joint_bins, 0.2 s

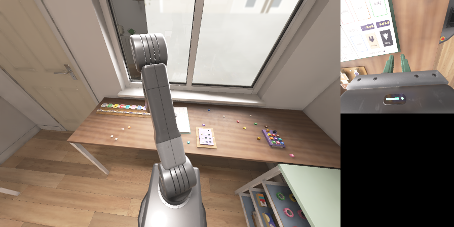R joints -26 42 107 0 31 117, 442 113 66, 0 0 -100, -100 1 0, 19. Torso joints 434. Base. Camera -87 9 739, 71 7 -70, 10 -100 0

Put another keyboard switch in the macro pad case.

106 132 118 128 135 150 44 128 128 128 128
